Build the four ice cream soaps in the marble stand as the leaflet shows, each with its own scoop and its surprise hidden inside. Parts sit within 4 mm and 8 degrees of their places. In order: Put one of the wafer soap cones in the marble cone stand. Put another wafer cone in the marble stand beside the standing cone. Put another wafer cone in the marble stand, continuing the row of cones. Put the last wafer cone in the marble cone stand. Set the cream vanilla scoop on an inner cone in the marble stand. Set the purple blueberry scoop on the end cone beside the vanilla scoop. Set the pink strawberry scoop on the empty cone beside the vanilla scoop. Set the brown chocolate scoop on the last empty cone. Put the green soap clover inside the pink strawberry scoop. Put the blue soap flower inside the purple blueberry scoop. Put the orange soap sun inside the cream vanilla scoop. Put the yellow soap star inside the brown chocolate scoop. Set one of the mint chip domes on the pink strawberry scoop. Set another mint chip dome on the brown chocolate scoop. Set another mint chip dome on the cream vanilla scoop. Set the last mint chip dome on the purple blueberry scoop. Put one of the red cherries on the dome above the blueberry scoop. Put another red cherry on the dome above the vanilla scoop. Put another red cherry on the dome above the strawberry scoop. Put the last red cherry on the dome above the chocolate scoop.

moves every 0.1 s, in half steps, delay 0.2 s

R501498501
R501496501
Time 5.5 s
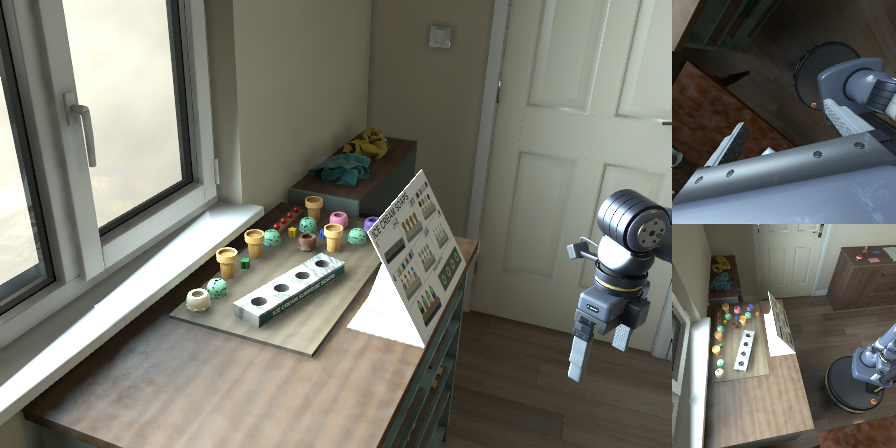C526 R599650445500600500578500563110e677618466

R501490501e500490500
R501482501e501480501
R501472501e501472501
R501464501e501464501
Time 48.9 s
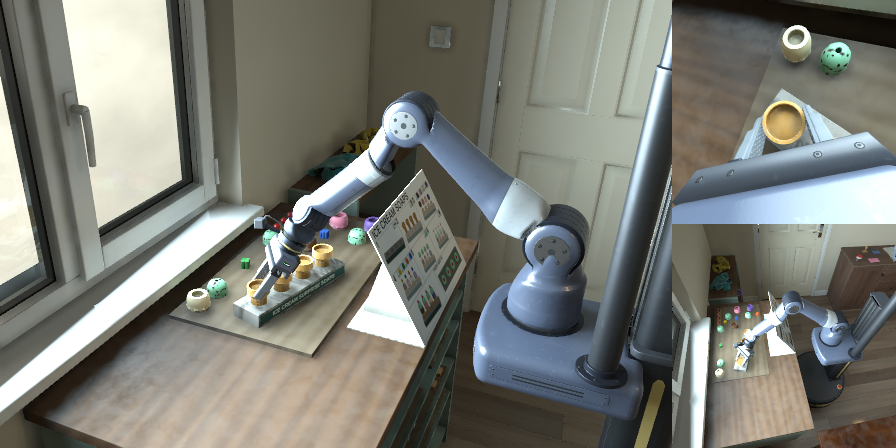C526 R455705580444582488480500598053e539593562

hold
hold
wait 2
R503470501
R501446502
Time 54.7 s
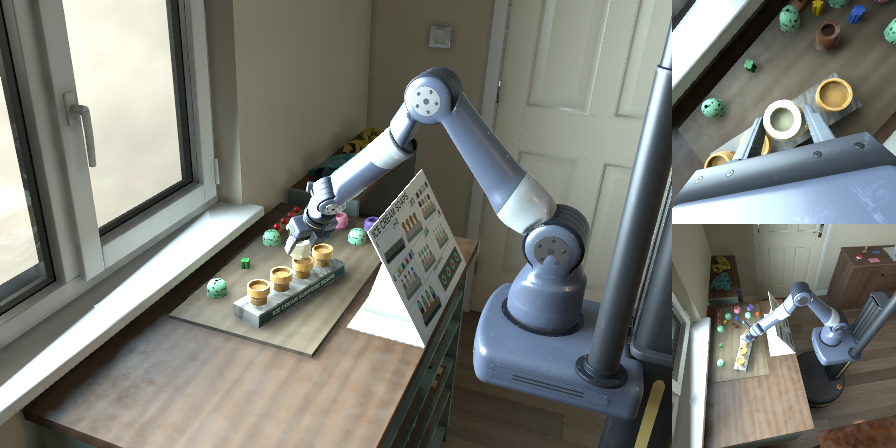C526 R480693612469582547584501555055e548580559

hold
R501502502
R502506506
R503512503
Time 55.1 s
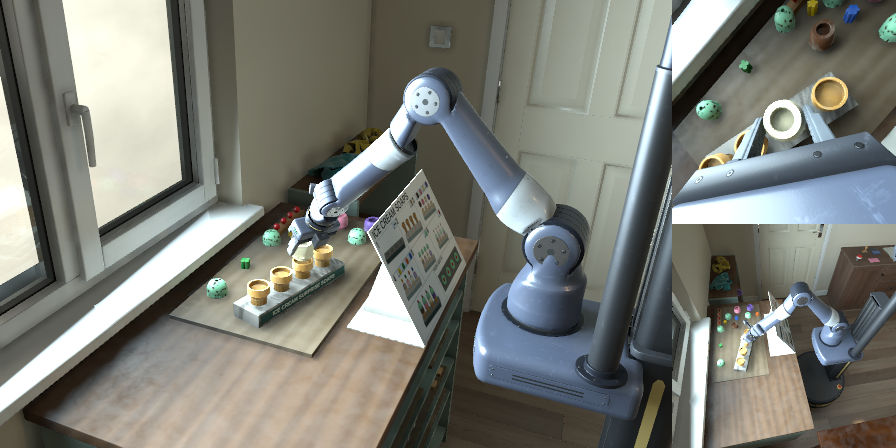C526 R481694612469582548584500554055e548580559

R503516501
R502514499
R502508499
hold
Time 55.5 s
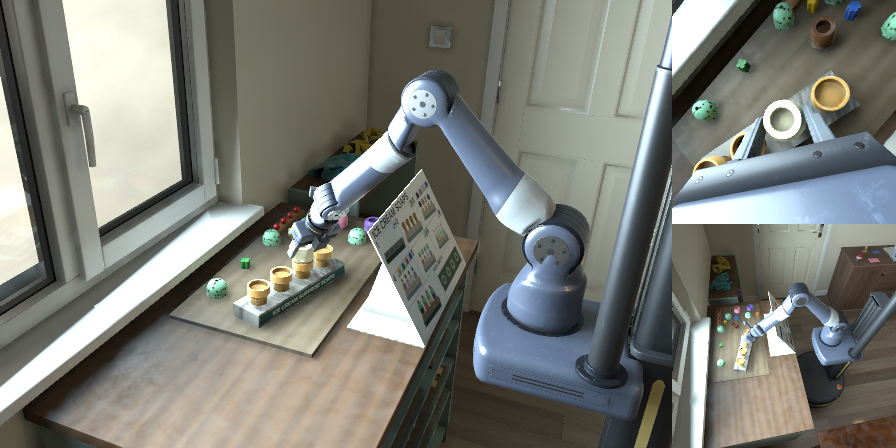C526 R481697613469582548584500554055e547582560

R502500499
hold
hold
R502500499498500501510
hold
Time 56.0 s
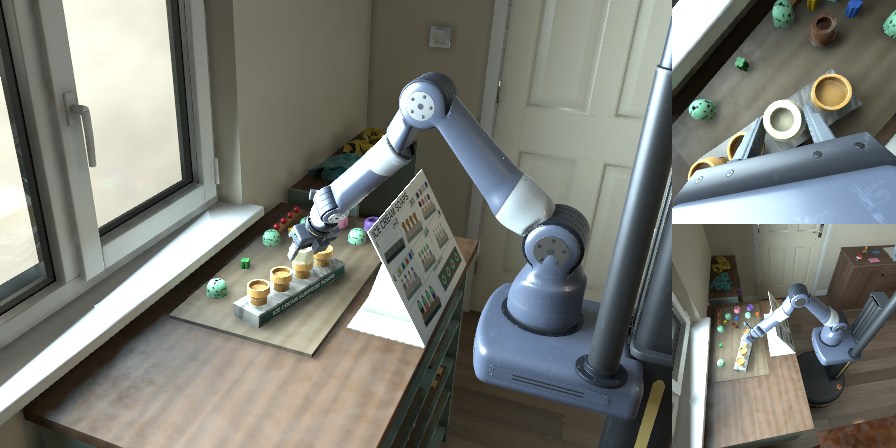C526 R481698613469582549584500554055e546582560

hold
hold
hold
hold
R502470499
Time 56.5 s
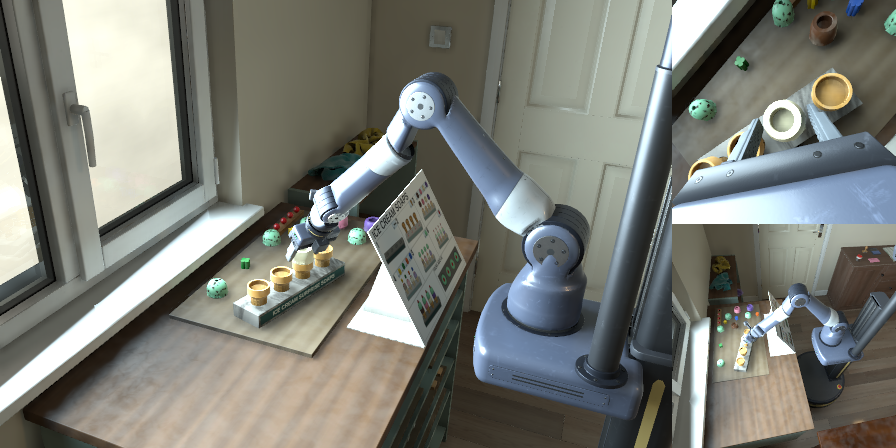C526 R481698613469582548584501554065e546582560

R503442501
R503436501
R502446499
R502468499
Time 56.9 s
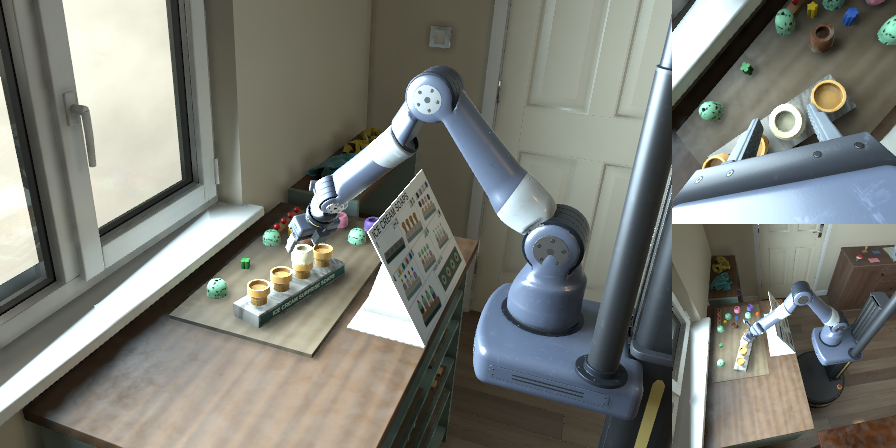C526 R481690613469582548584501554065e549579559

hold
hold
hold
hold
B500499500
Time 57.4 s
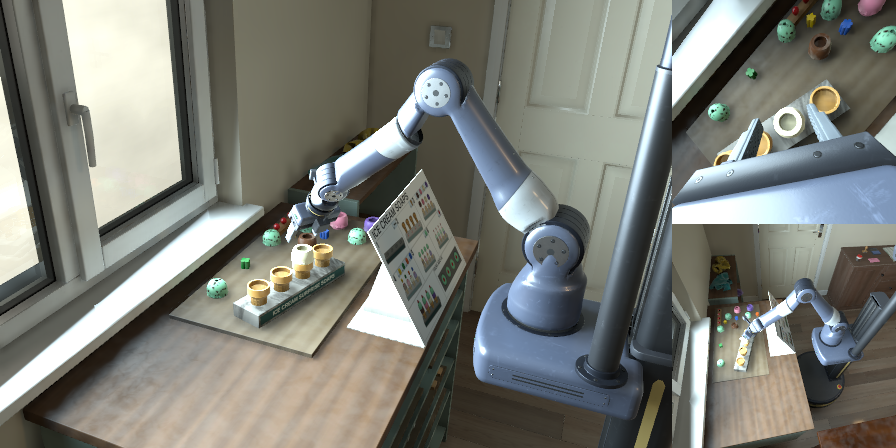C526 R481685613469582548584501554065e552575557

B500492500
B500480500
B500466500
B500455500
B500446500
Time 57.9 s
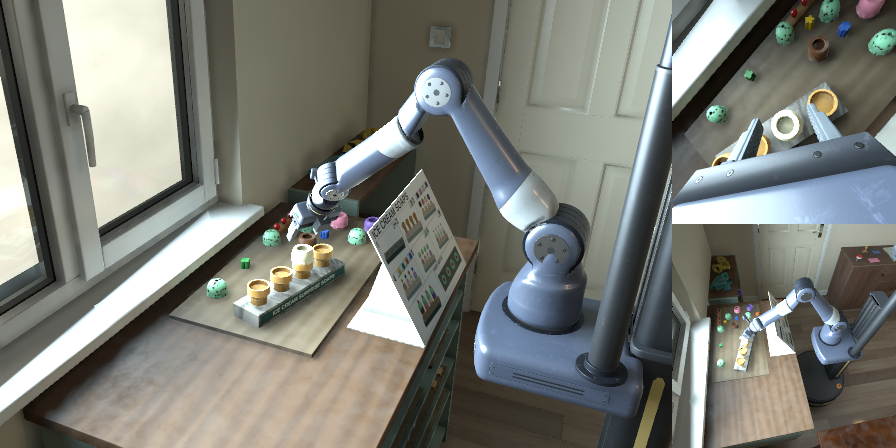C526 R482685616469582548584500554065e554575561

B500442500
B500440500
B500441500
B500447499
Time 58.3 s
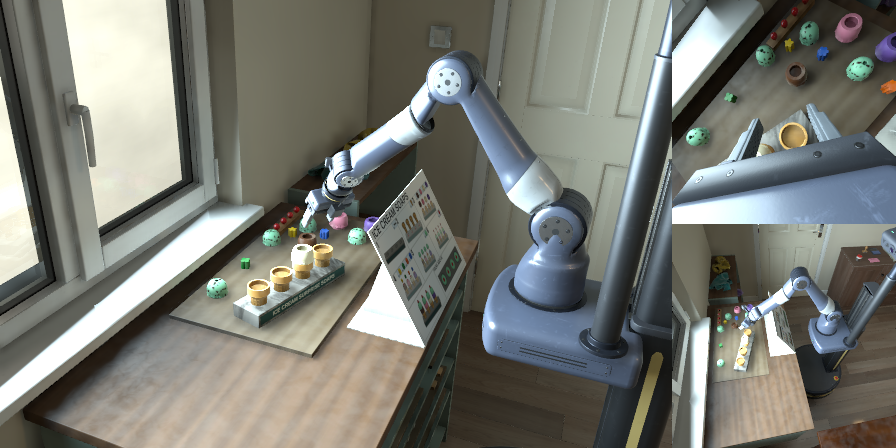C526 R491685637469582548584501554065e562575582

B500456499
B500469500
B500481500
hold
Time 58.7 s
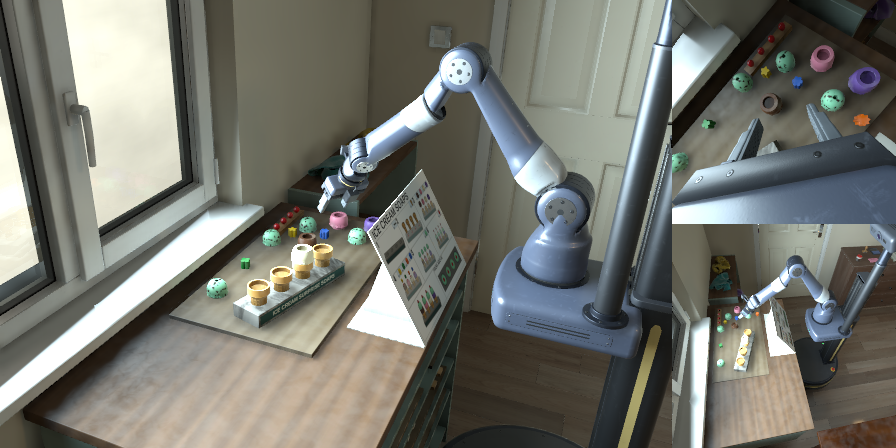C526 R500685659469582548584501554065e571575603

hold
hold
hold
R503498501
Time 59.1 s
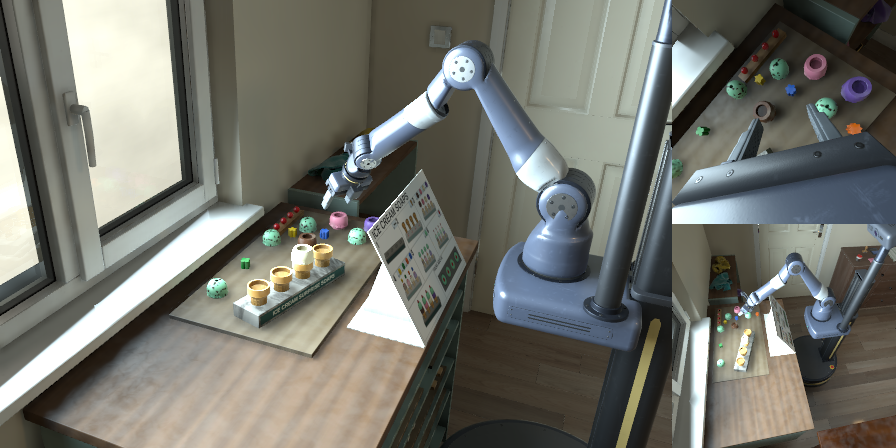C526 R502685663469582548584501554065e573575608

hold
hold
R513494512494496496500
R527492527488492491500
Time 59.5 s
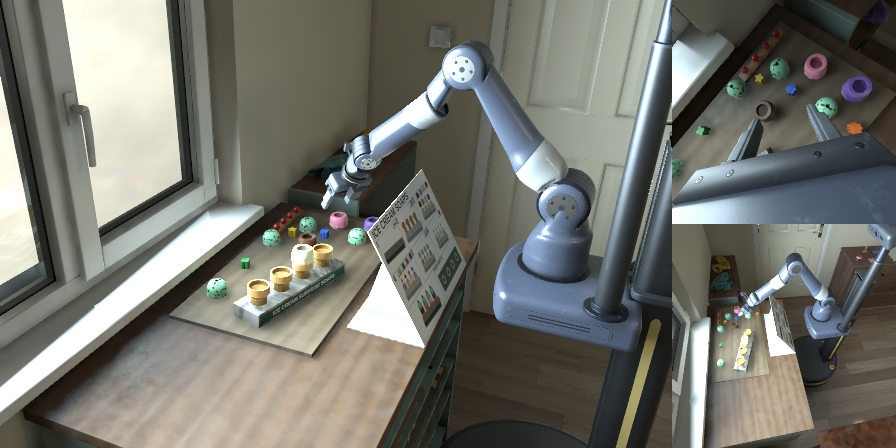C526 R502685663469582548584501554065e573575608

R541504543483488487500
R550520550477482483503
R556530556474480480500
R556534556475480479503
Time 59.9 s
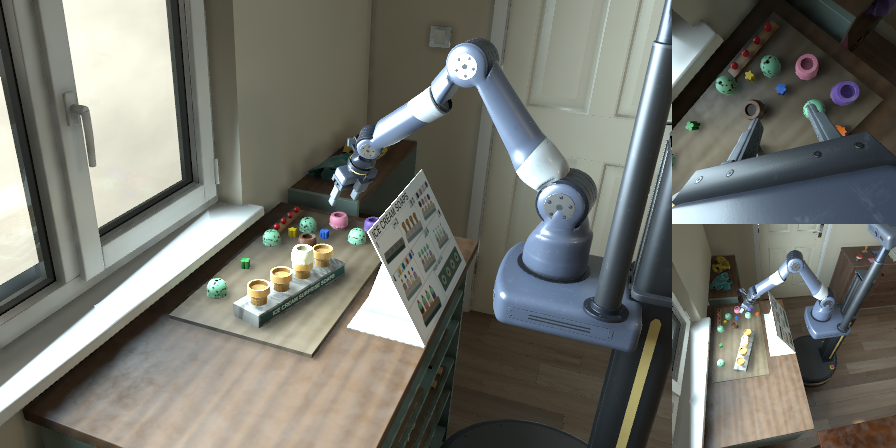C526 R509686670473589537580500559065e576575612

R556540554477480478500
R556542554478482476500
R556546554478482476500
R553548551481482477500
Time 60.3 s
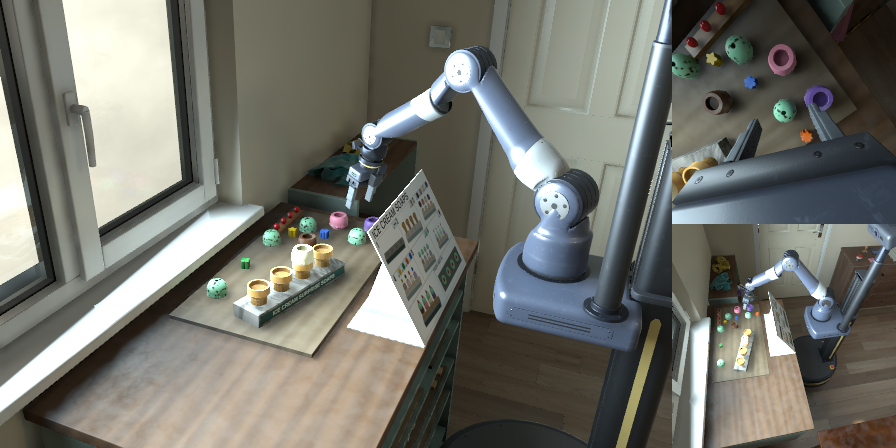C526 R521694682483597516571500571070e578581625

R540544539485486482500
R529536526491490486500
R514520510495496493500
hold
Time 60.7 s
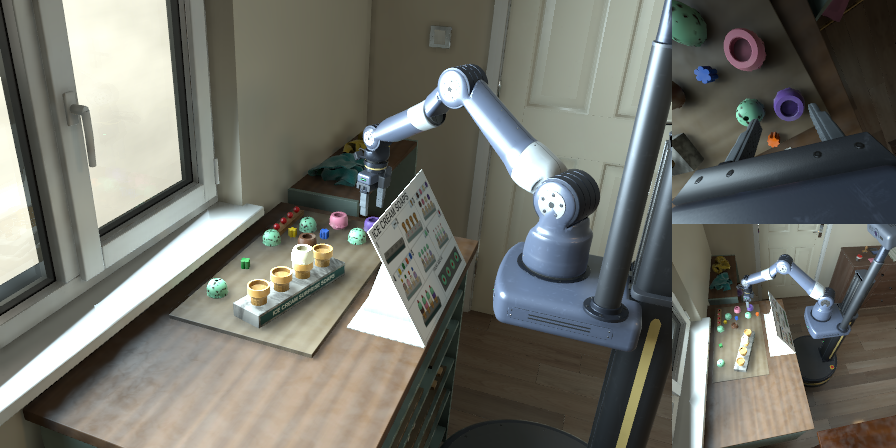C526 R530704692498600501562501578070e577594638

R502498499
R502498499502500499500
hold
hold
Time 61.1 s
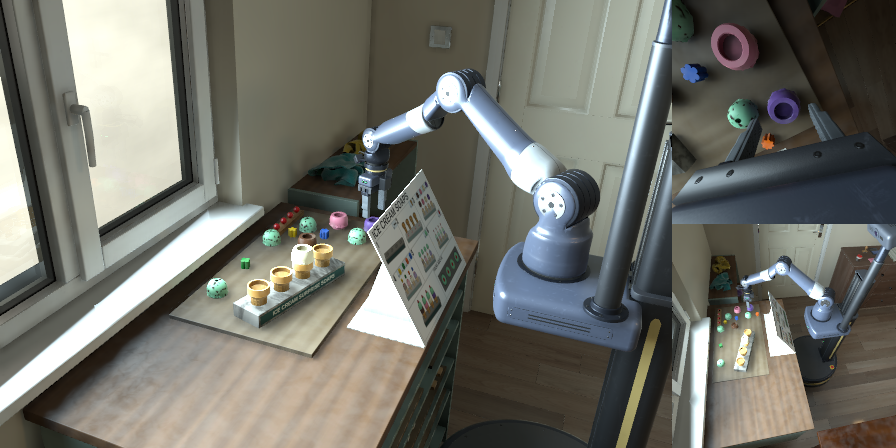C526 R532706693500600500561500579070e577597640

R501514497
R501532497
R501540497
R502538499
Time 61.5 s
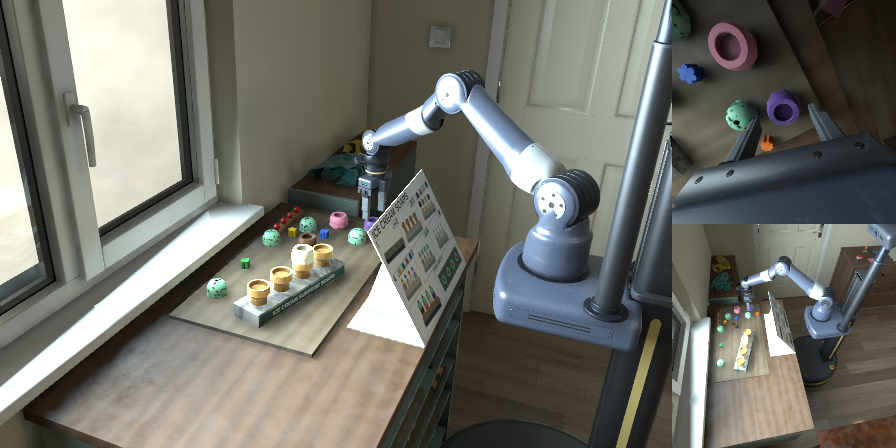C526 R532708693500600500561500579070e577598640

R502530499
R502520499
R500508500
R502502499
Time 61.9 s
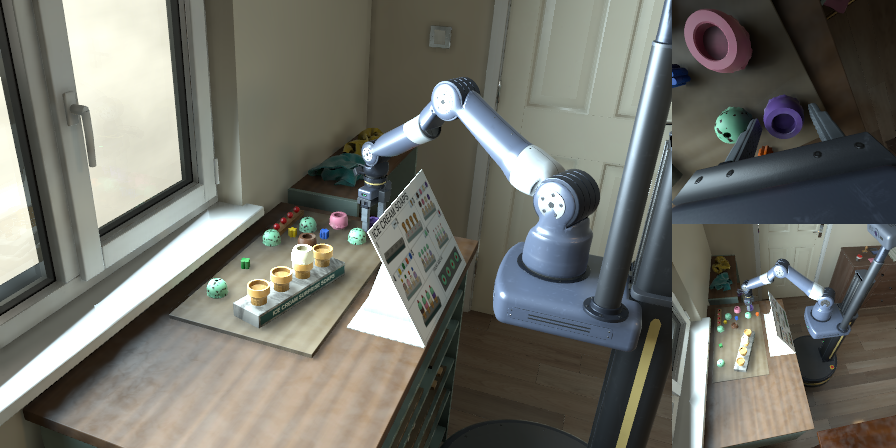C526 R532716693500600500561500579070e575603642

hold
R501498497500500500482
hold
hold
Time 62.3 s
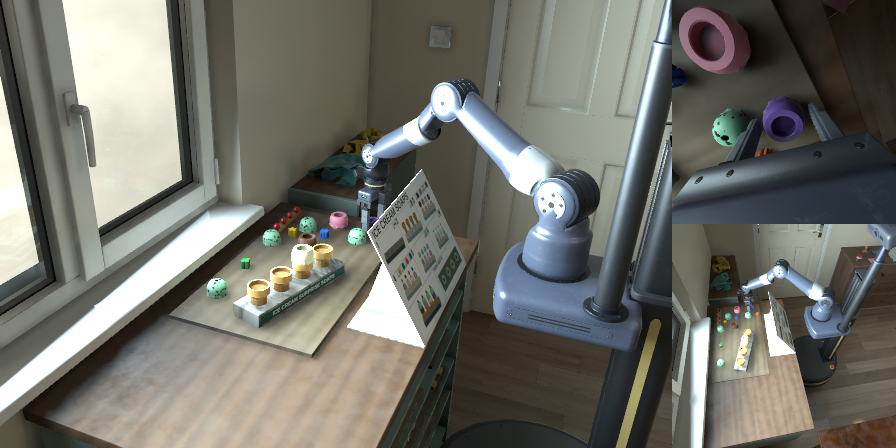C526 R532717693500600500561500579069e575604642

R502498499
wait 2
R498472494500496500500
R494444483500492500500
R479430459501488502500
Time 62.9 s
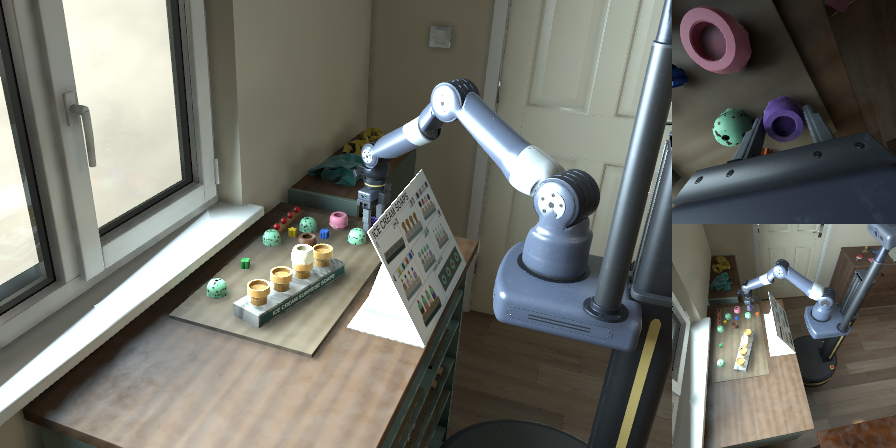C526 R532717692500600500561500579055e574604642

R465432432500482500500
R455442416500478500500
R453454413500476500500
R450462410500476500500
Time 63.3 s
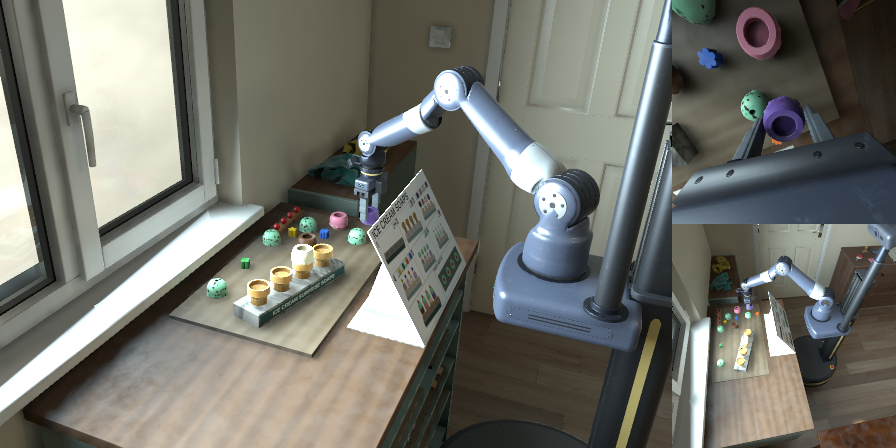C526 R527704684500600500553500585055e574594635

R450468408498476501500
R449474406498476501500
R449478406500476500500
R448482404500476500500
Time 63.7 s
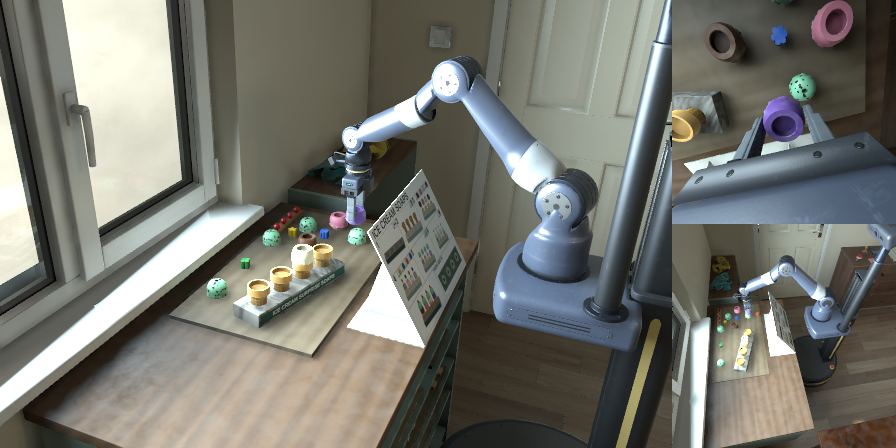C526 R515695664500600500537500593055e571586622

R449486406498476501500
R446492405498476501500
R448498410500478500500
R462508431500482500500
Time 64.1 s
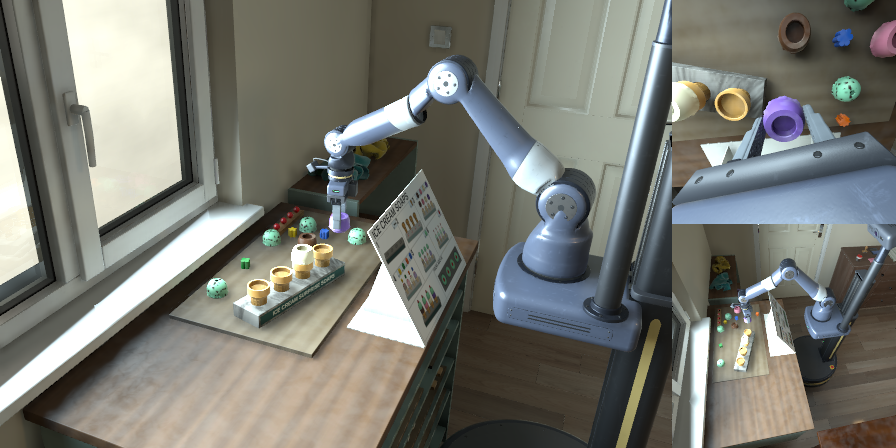C526 R503692644500600500519500598055e566584611

R477514453500488500500
R490510478498494501500
hold
hold
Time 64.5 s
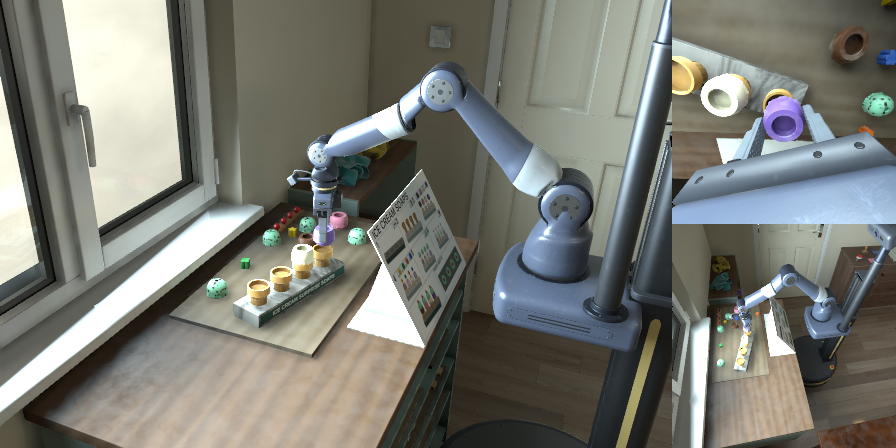C526 R494693629500600500506500600055e560587603

hold
R503504501
R503512501
R502518499
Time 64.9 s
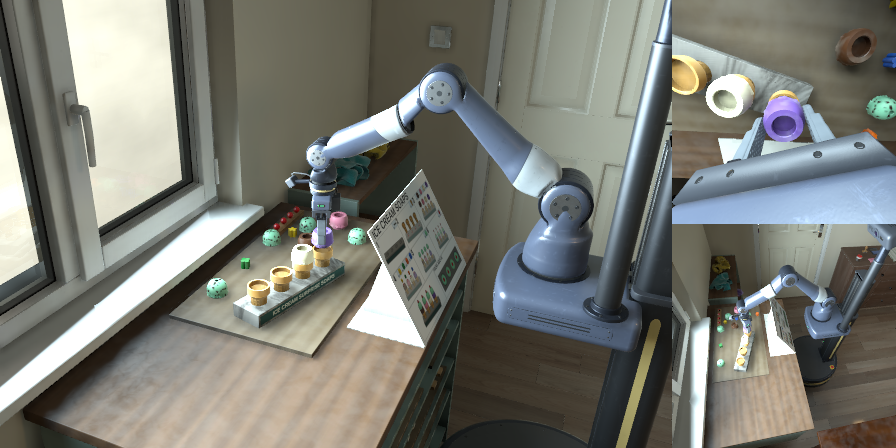C526 R493694627500600500505500600055e560587603

R502518499
R502512499
R503506501
R503502501
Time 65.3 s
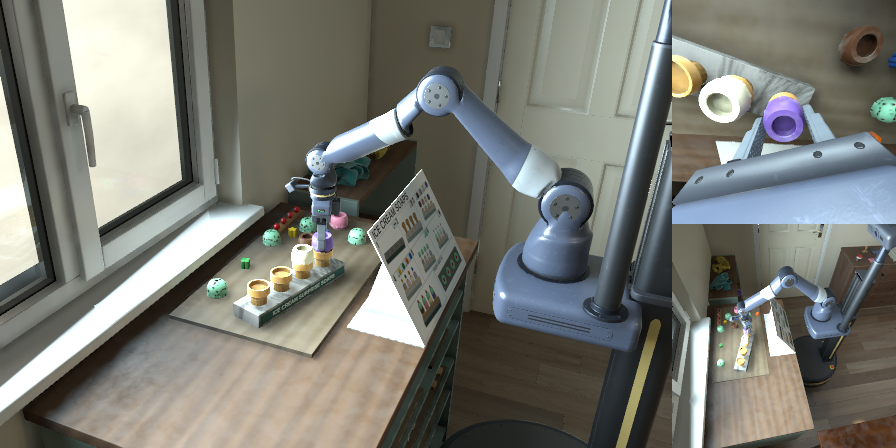C526 R493698627500600500505500600055e559589604

hold
hold
R502500499500500500510
hold
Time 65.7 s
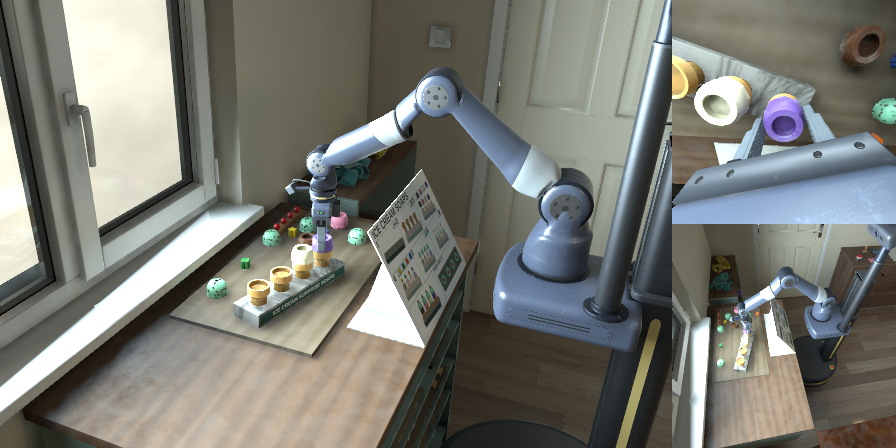C526 R493699627500600500505500600055e559589604

hold
hold
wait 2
R504472501
R503448501
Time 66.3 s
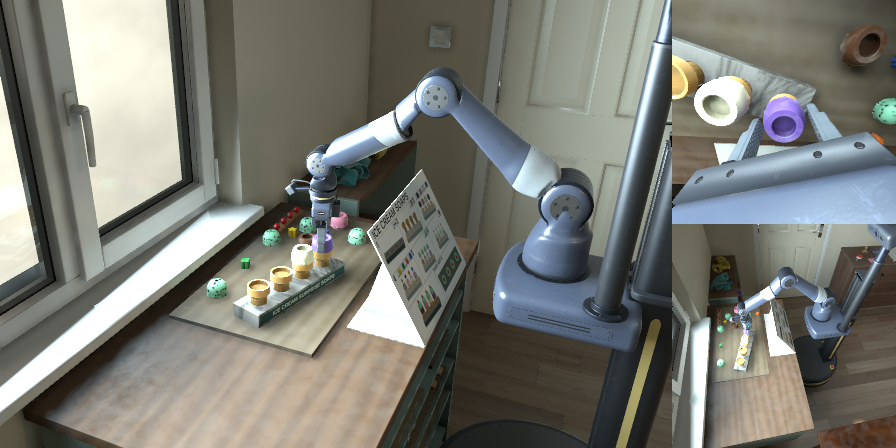C526 R493699627500600500505500600065e558589604

R503444509501502502500
R506460523501504502500
R510476556501510504500
R514490584500514506500
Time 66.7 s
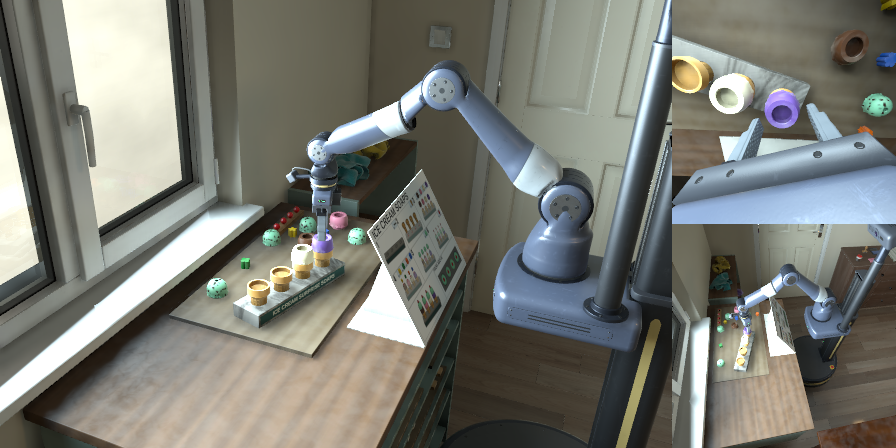C526 R494691628500600500505500600065e561585603

R517502600500516506500
R519508604500518506503
R518514608503518508500
R517516606503518508504
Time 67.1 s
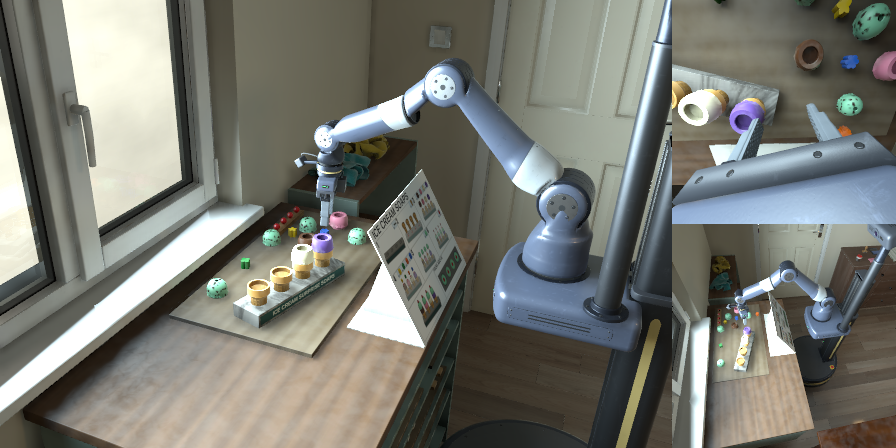C526 R496688644496600500515500599065e564586611

R517518606503518508500
R517520605503516508500
R517524605503516508500
R516528603503518508500
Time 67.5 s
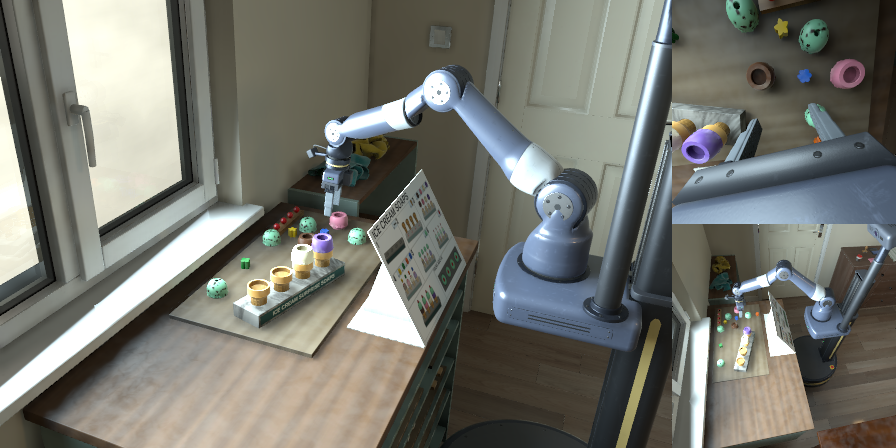C526 R500692671490599503530500596070e566592623

R515532601505518507500
R514538593504516505500
R510540569504512505500
R506536540503508503500
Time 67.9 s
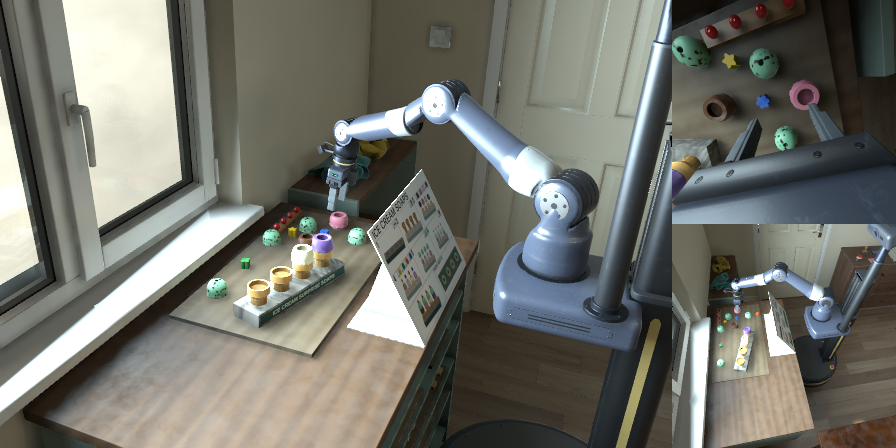C526 R503698691486599506540500591070e568603635

R504518516501504502500
R501504504501502502500
hold
R501498497
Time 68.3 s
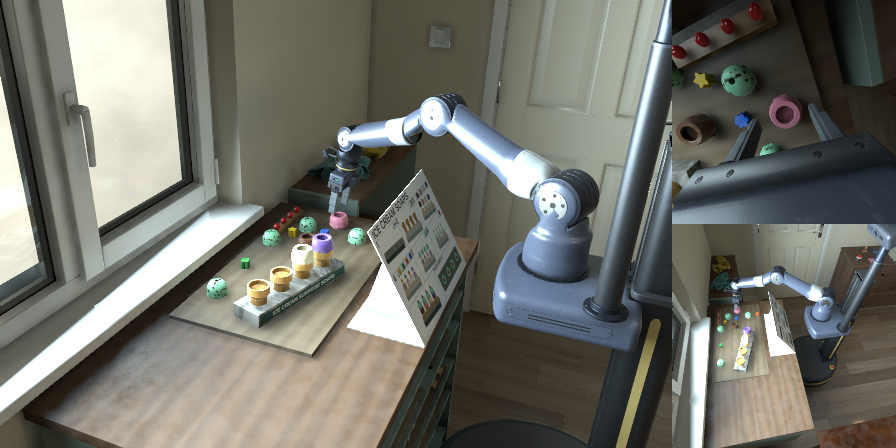C526 R505706701485599508546500589070e568613641

hold
hold
R504514499
R506532498
R506542498
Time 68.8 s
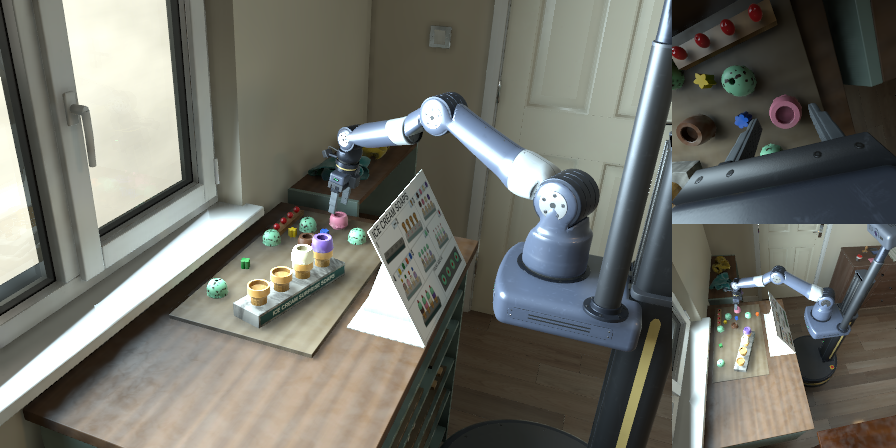C526 R505706701484598508547500588070e568612641

R502540499
R502532499
R501522497
hold
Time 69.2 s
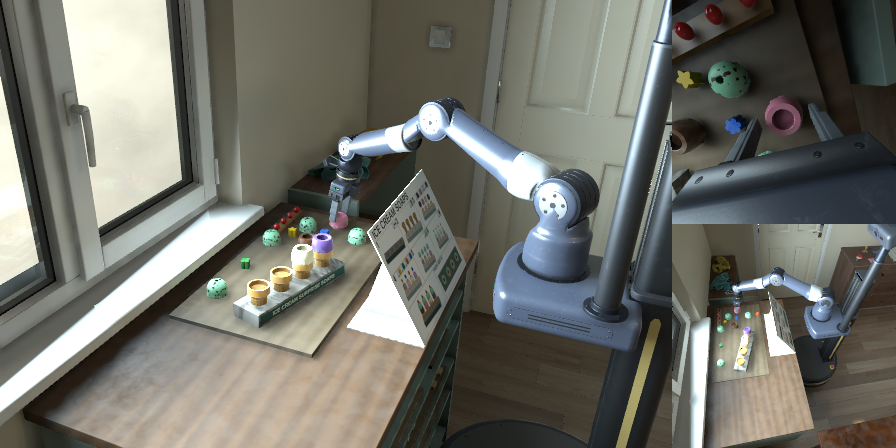C526 R506714701484598508547500588070e567617642

hold
R502498499500500500482
hold
hold
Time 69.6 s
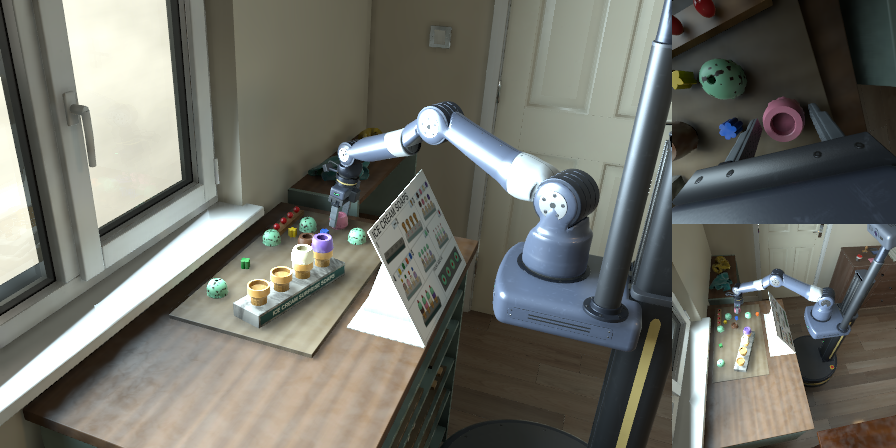C526 R505717701484598508547500588070e567618642

hold
hold
hold
R500472494500498500506
R497444486500496500500
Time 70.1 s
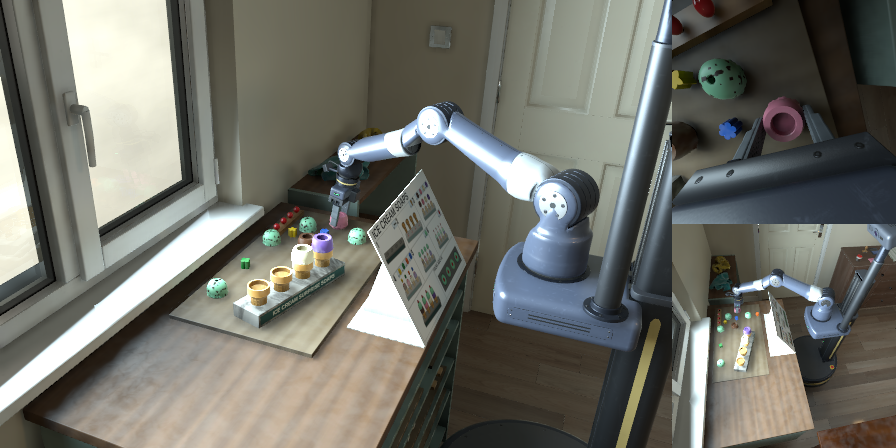C526 R506717701484598508547500588055e567619642

R489426464500494500500
R482424438500492500500
R476428422500490500500
R473438414500490500500
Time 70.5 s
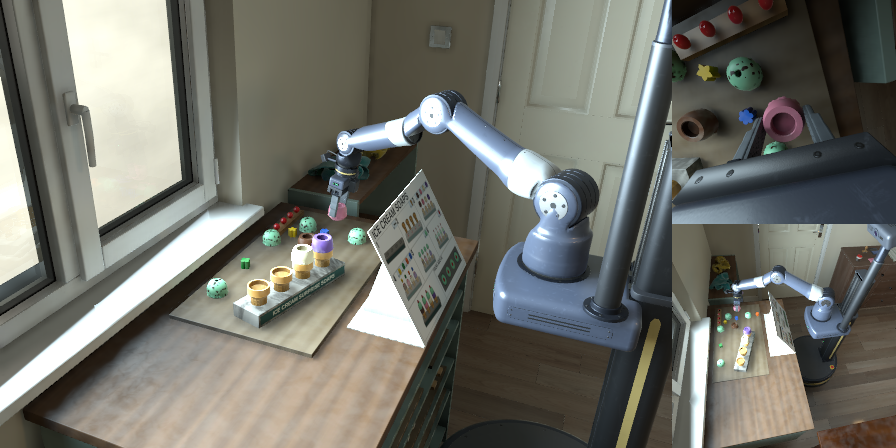C526 R503705695484598508544500590055e568611639

R471448408500490500500
R470454407500490500500
R470460405500488500500
R470464405499488498500
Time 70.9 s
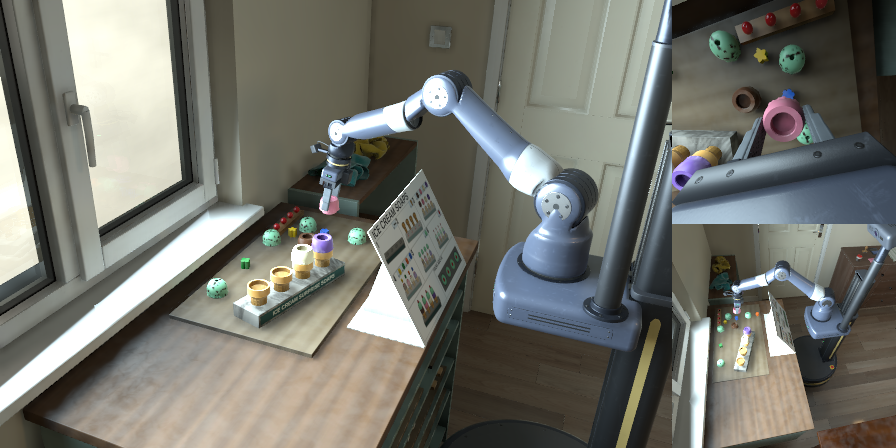C526 R497693676483598507537500593055e567596628

R469468403497490499500
R468472401498490501500
R468474401500488500500
R468478399500488500500
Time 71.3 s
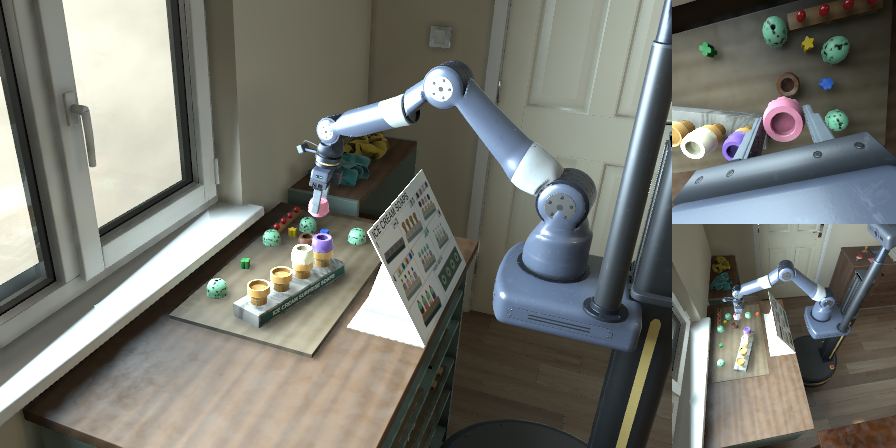C526 R489685655484599505529500596055e565588616

R468482399500488500500
R468486401498488501500
R468490399498490501500
R467496397500490500500
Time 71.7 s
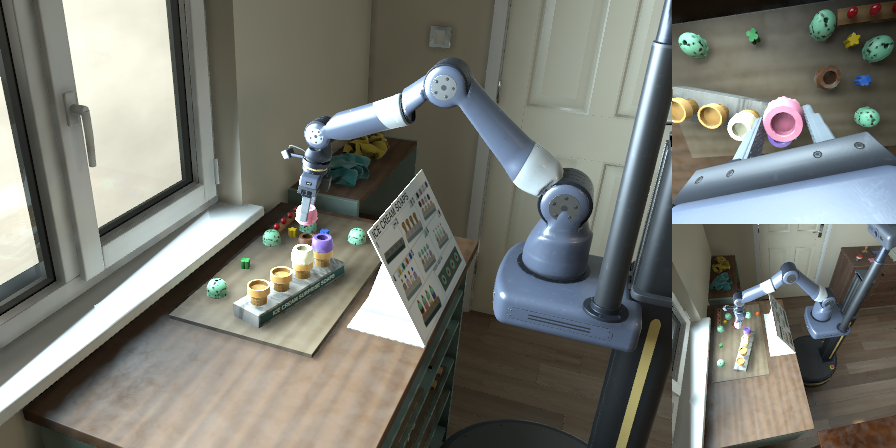C526 R482681633483599504520499598055e563584605

R468506399500488500500
R468514401499488503500
R472532410499490503500
R473546420500490500500
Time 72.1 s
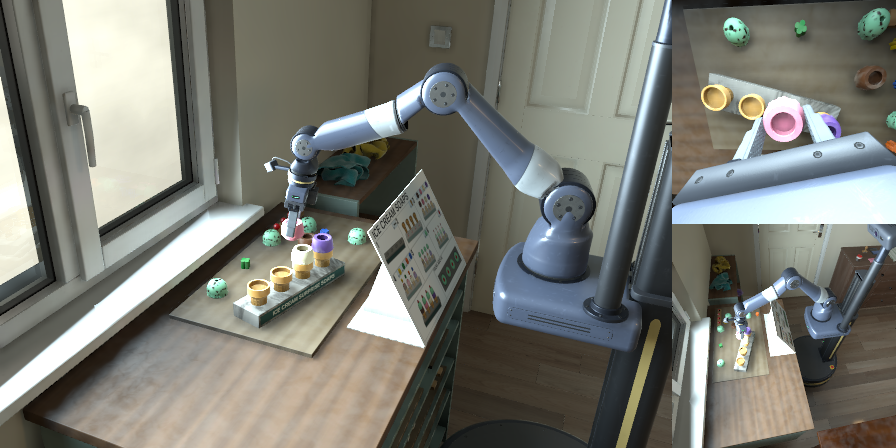C526 R474682611483599502512500599055e559585595

R484550450500492500500
R494544477
R500524494
hold
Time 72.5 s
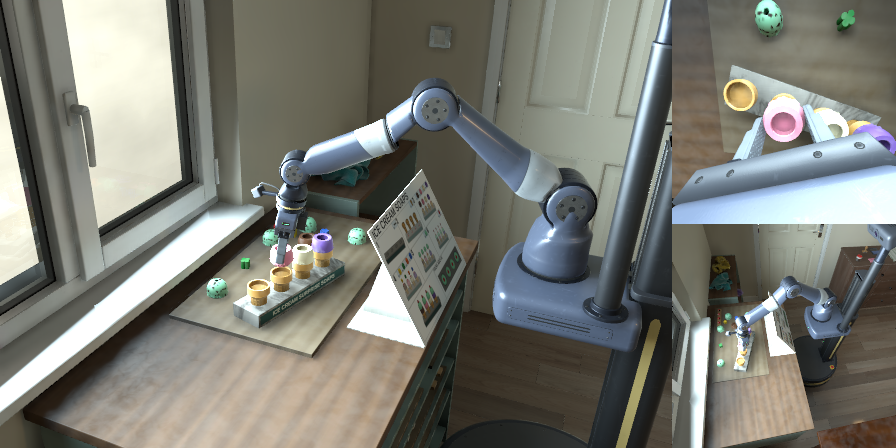C526 R469692596483599501505499600055e553592587

hold
R503496501500498500500
hold
hold
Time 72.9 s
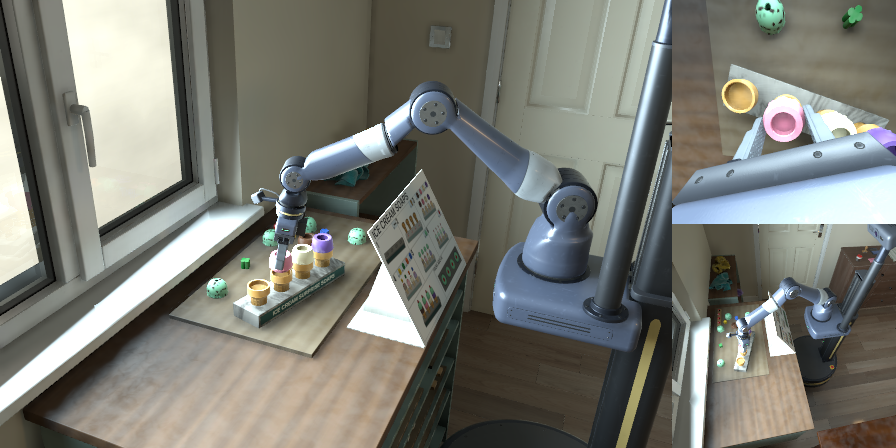C526 R468694595483598501505500600055e552593587

hold
hold
R503498503
hold
R503496503
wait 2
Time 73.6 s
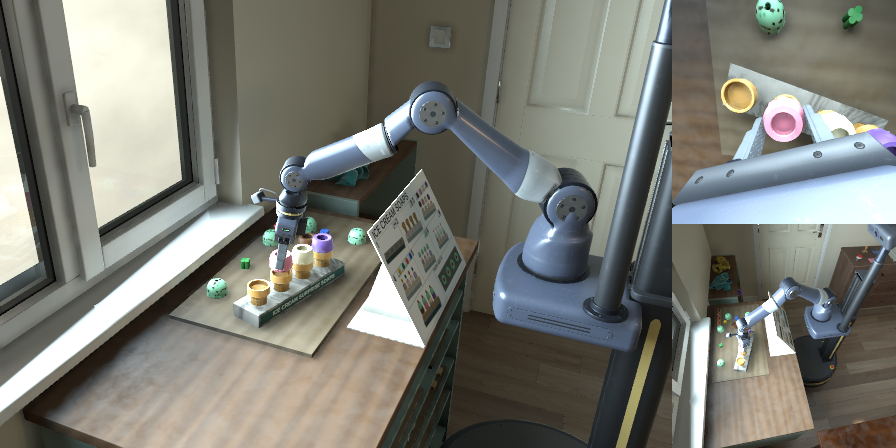C526 R468694596483598501504500600055e552593587

hold
R502504499
R502510499
R502516499
R502516499
